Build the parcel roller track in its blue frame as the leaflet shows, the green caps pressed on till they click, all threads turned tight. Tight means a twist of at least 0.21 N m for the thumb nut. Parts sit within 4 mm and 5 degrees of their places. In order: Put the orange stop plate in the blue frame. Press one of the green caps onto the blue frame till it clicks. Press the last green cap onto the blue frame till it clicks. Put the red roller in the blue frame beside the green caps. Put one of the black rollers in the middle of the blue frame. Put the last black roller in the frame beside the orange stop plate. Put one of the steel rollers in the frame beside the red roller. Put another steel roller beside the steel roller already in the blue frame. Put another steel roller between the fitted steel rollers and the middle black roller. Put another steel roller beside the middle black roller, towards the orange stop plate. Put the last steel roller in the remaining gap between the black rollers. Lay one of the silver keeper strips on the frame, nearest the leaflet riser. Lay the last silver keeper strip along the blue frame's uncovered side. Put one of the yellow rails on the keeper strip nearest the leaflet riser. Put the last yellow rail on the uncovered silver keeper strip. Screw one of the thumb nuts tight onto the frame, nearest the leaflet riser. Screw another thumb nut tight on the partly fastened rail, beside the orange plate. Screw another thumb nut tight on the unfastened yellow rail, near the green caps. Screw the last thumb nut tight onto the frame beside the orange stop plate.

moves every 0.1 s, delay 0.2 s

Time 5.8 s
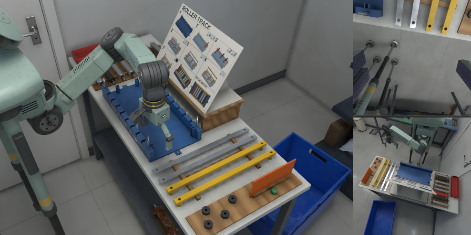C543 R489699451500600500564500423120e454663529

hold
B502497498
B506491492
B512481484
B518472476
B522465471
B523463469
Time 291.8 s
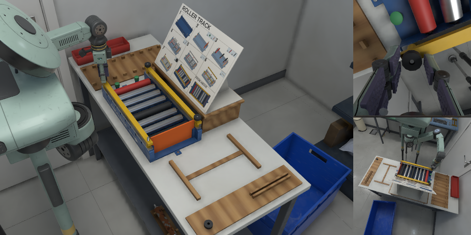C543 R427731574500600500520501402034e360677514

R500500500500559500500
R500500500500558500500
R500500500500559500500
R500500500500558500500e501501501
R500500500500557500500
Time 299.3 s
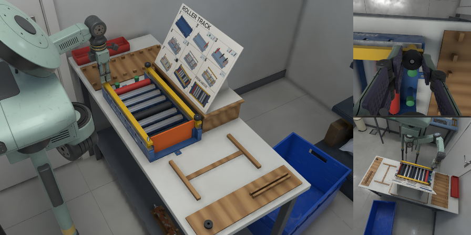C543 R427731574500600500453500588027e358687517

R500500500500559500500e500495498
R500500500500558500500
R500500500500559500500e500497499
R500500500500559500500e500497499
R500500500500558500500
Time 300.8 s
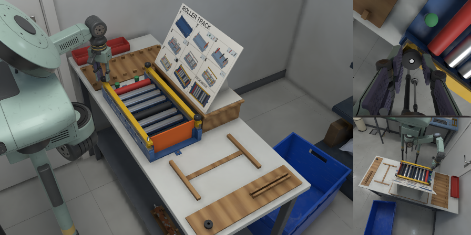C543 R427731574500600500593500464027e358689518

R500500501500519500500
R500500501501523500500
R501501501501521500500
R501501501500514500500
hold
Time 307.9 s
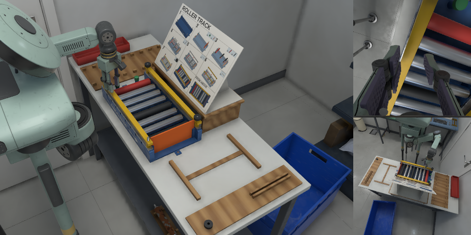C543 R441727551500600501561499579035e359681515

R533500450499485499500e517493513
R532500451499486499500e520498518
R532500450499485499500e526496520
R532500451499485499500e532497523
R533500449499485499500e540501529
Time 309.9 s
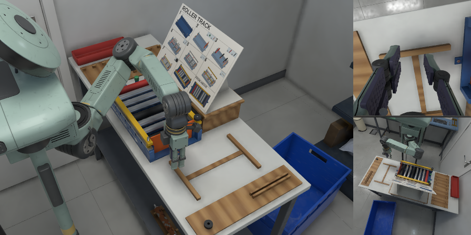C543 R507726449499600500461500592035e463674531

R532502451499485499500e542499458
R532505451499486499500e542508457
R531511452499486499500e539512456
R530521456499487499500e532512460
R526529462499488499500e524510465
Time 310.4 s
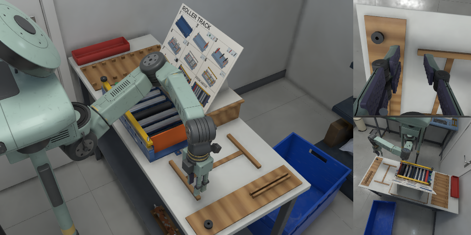C543 R523728423499600500439499579035e489675509

R517534474499492499500e517513477
R511535484500495499500e512515487
R506529494
R503521498
R501512500
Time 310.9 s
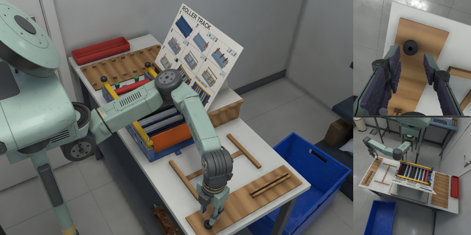C543 R533743409499600501427499569035e501682494

hold
hold
hold
R500507501499500500500
R500514501
R500517501
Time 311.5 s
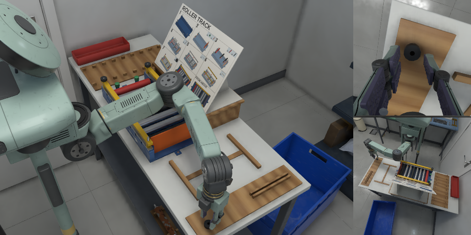C543 R533747408500600500427500569035e502685493

R500514500
R500510500
R500506500
hold
hold
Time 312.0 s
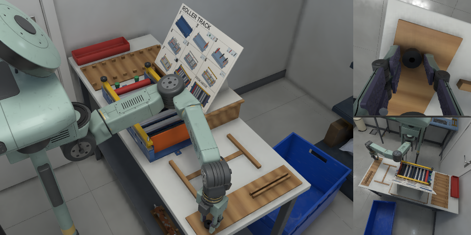C543 R533754409500600500427500569035e503688494

R500500500500500500482
hold
hold
hold
hold
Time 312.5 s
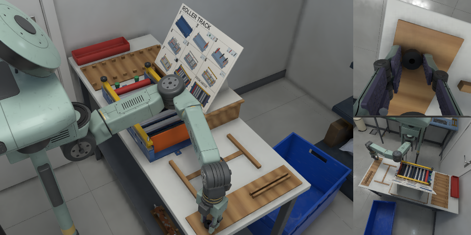C543 R533755409500600499427500569031e503688494

hold
hold
hold
R499486501500499500500
R496473505500498500500
R488468518500494500500
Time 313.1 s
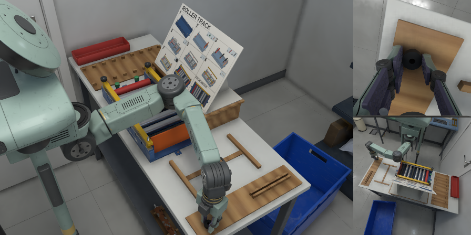C543 R533755409500600500427500569027e503688494

R480473531501489500500
R474478541500485500500
R471484546500483501500e466489543
R470488547500483501500e463493542
R469489547501483501500e459493542
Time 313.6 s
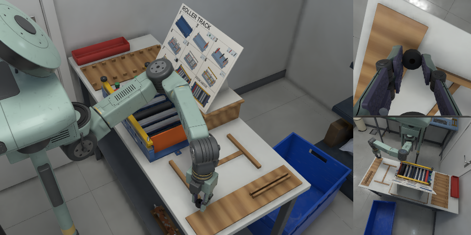C543 R524741422501600499417501555027e494679505

R468488548501483501500
R469489547500483501500
R469489548500483501500
R470489547500483502500e445500531
R469489548501483502500e443503528
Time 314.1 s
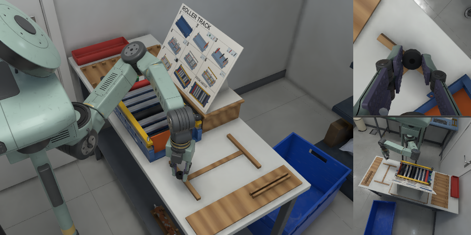C543 R508735446501600499404502528027e471676527

R470489547501483501500e440505525
R470489547501483501500e437506521
R469489547500482501500e434508516
R470489547500483501500e434510511
R471490545500484501500e436509505
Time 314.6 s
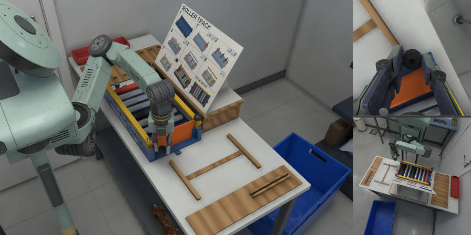C543 R492729471501600500400501498027e440677541

R474491540501486501500e438497496
R479494532501488501500e448493492
R484498525501491501500e462498493
R489502517500494500500
R494502509500497500500
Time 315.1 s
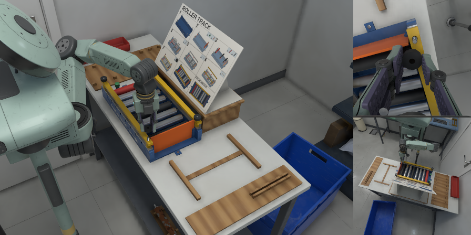C543 R479724491500600500404500473027e408679542

R498501503
hold
hold
R503500490500495500500
R506501481500491500500
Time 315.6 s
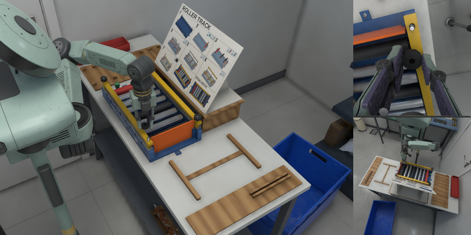C543 R477725494500600500405500469027e401681541

R508501478500490500500
R507501481500492500500
R504501488500495500500
R502501493500497500500
R501502497
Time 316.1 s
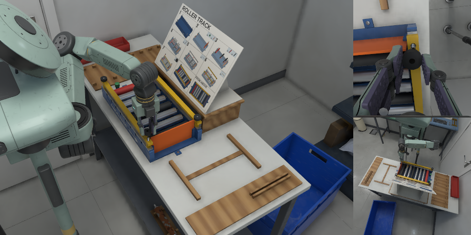C543 R480726485500600501410500457027e407673539

R501504499
R501506500
R500506500
hold
hold
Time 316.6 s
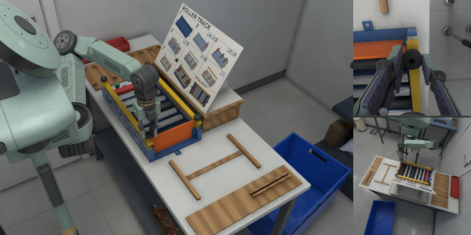C543 R481727484500600500411500455027e409672539

hold
hold
R500503500
R500506500
R500506500
R500504500
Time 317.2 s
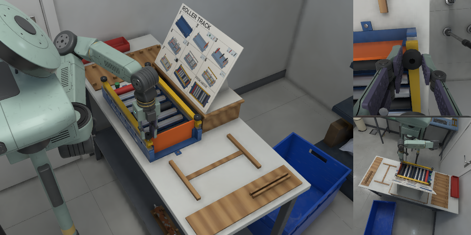C543 R480728484500600500411500455027e409672539

Re501504503
R500502501
hold
hold
R500500500
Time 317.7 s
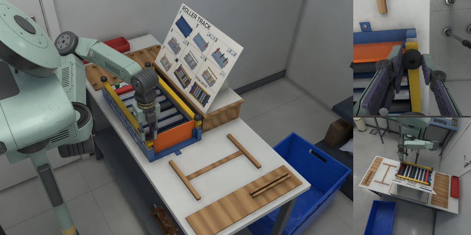C543 R480730484500600500411500455027e409673540

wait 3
R501501501500522500505
R501502501500545500500
R501502501500556500500e519538516
R501502501500558500500e515529511
R501502500500558500500e510516505
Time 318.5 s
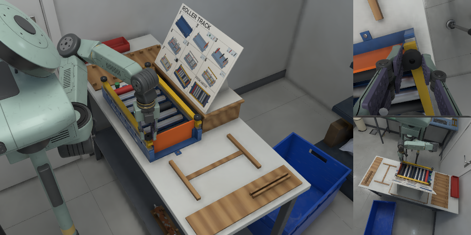C543 R480730484500600500401500483027e412678542

R501502500500556500500e504505501
R501502500500558500500e500500500
R501502500500558500500e498497499
R501502500500557500500e500500500
R501502500500557500500e501502501
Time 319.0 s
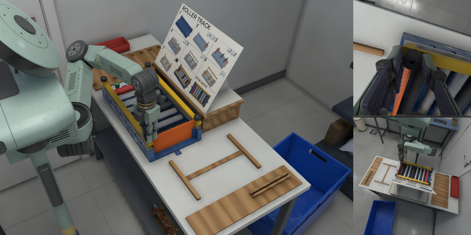C543 R481730484500600500434500575027e416686545

R501501500500558500500e500499500
R501501500500558500500e502503501
R500501500500558500500e503505501
R500501500500557500500e501503501
R500501500500558500500e499498499
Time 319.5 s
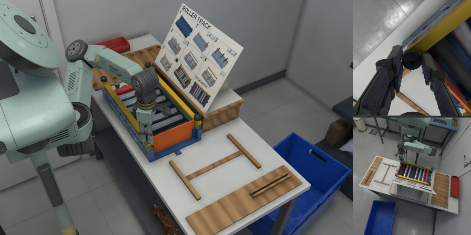C543 R481730484500600500529500596027e416686545

R500501500500558500500e500500500
R500501500500556500500e501501500
R500501500500557500500e498499500
R500501500500558500500e498498499
R500501500500558500500e499500500
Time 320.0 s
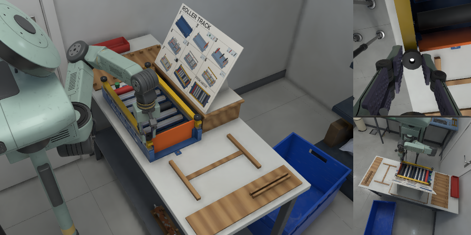C543 R481730484500600500597500526027e417687545

R500501501500558500500e501502500
R500501501500557500500e500499499
R500501501501558500500e500498499
R500501501501556500500e500500500
R500501501500557500500e500502500
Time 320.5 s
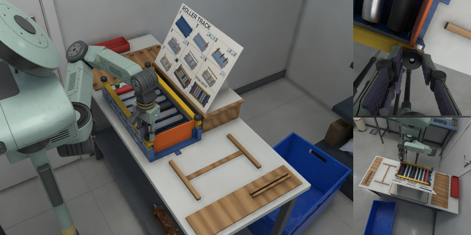C543 R480730484500600500572500430027e416686545

R500500501500558500500e499500500
R500500501500557500500e505508502
R500500501501552500500
R500500501501534500500
R500500501500514500500
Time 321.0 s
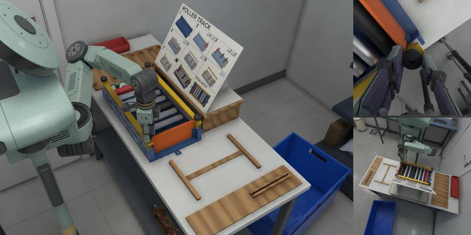C543 R480730484500600500479500402027e417688545

hold
hold
R501500500500477500510e491482496
R501500500500454500507
R501500500500443500500
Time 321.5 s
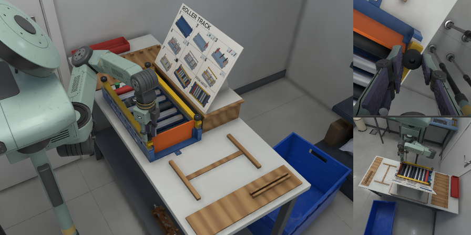C543 R480730484500600500450500413027e420693547

R500500499500443500500e480462486
R500500500500442500500e482465485
R500500500500443500500e489481492
R500500500499443499500e497497497
R501500500500443499500e499501501
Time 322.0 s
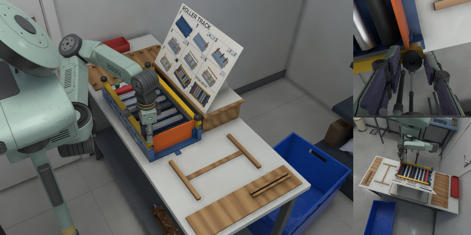C543 R480730484500600501538501408034e411676541

R500500500500443500500e502504502
R500500500500443500500e501503502
R500500500500443500500e500502501
R500500500500444500500e500500500
R500500500500444500500e500501501
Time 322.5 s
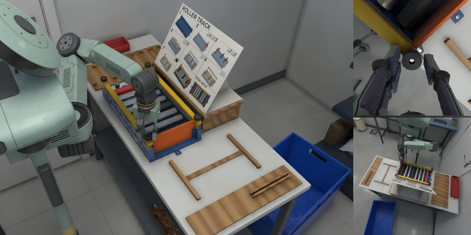C543 R481730484500600500599500484034e411675541

R500500500500443500500e499499500
R500500500500444500500e498498499
R500500500500443500500e499500500
R500500500500444499500e500502501
R500500500500443500500e499499500
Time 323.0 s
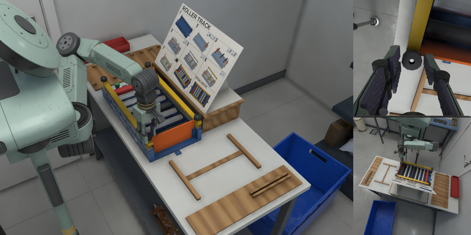C543 R481730484500600500566500575034e411675541

R500500500500444500500e499498499
R500500500500443500500e500500500
R500500500500443500500e500501500
R500500500500443500500e499498499
R500500500500443500500e501501500
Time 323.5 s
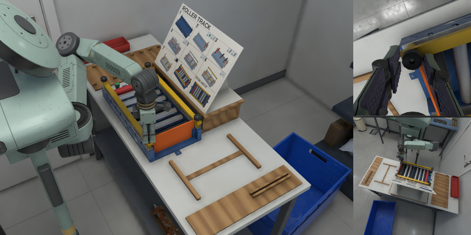C543 R481730484500600500472500596034e410675541

R500500500500444500500e502503502
R500501500500443500500e502504502
R500500500500443500500e498496498
R500500500500443500500e497493496
R500500500500451500488e494487493
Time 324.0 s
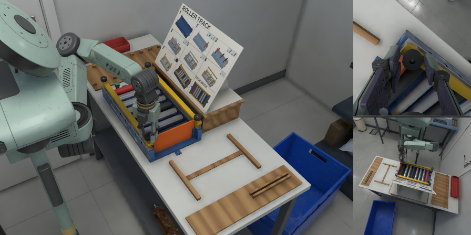C543 R481730484500600500404500527034e410675541

R500500500500489500500
R500500500500531500500
R501500500500553500500e518536517
R501500500500559500500
R501500500500559500500e513524509
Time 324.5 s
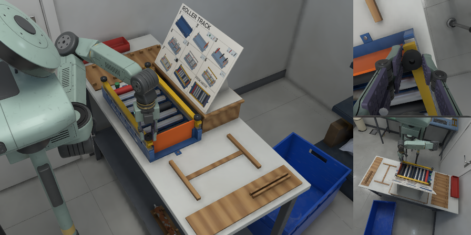C543 R480730484500600500401500486028e410675541

R500500500500558500500e504508503
R500500500500558500500e501503501
R500500500500559500500e500502501
R500500500500558500500e500499499
R500500500500559500500e499498499
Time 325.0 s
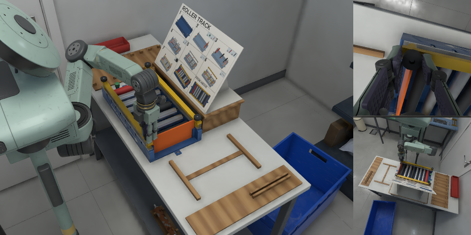C543 R481730484500600500438500578028e416686545

R500500500500558500500e501501500
R500500500500558500500e502502500
R500500500500558500500e500500500
R500500500500558500500e499498499
R500500500500557500500e501500500
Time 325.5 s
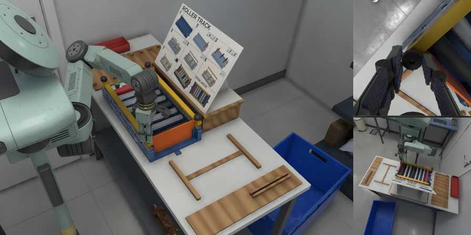C543 R481730484500600500536500593028e416686545

R500500501500557500500e501501500
R500500501500558500500e500499499
R500500501500558500500e499498499
R501500500501557500500e501500501
R501500500501558500500e503501501
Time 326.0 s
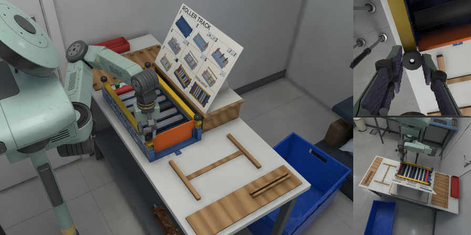C543 R480731484500600500599500516028e416686545

R501500501500557500500e499499500
R501500501500558500500e498497499
R501500501500558500500e500500500
R501500500500559499500e501502500
R501500500500558499500e499500500
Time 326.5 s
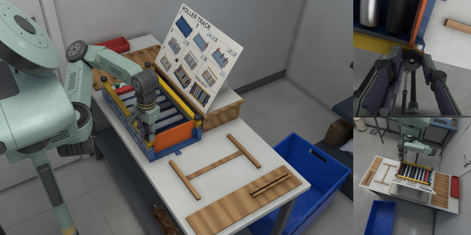C543 R480731484500600500573500431028e416686545

R501500500500557500500e506509503
R501500500500559500500
R501500500500555500500e519531507
R501500500500536499500
hold
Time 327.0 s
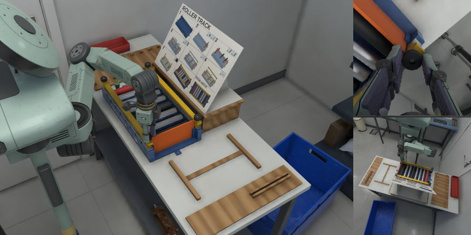C543 R480731484499600500468500405028e419691546

hold
hold
R501500500500477500510
R501500500500454500506e482471495
R500500501500442500500
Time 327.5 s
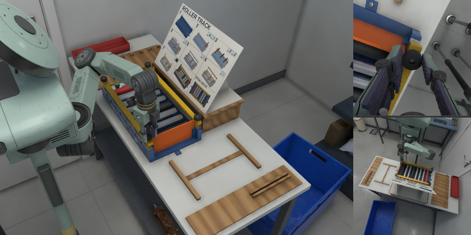C543 R480731484500600500440500420028e422696547

R499500500500441499500
R499500500500442499500e479464486
R500500500500443500500
R500499500500442500500e492484493
R500499500500442499500e498499499
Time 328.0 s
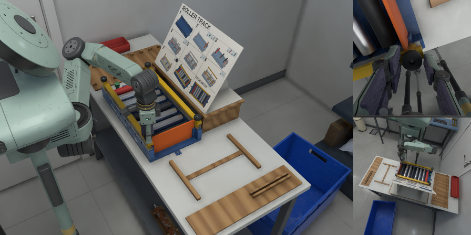C543 R480731484500600500527500404034e413680543

R501500500499442499500e500506502
R500500500500442500500e500501501
R500500500500442500500e499499500
R500500500500442500500e498498499
R500500500500443500500e500501501
